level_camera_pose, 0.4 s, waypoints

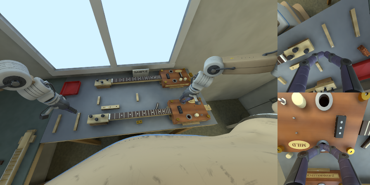R 315 582 299, -1 100 0, -100 -1 -9, 0, tips 0 -6 146, 0 3 144. L -385 519 198, 0 100 0, -96 0 29, 0, tips 0 9 145, 0 -5 146. Base. Head -14 57. Camera 645, 0 84 54, 100 0 0
R579645325499600500400499491000t500500500i500500500 L404630300500600500404500529000t500500500i500500500 B500500500 E500500

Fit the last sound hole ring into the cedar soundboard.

R571638325500600500400500492025t500484500i500519503 L404629300500600499405500531000t500498499i500503499 B500499500
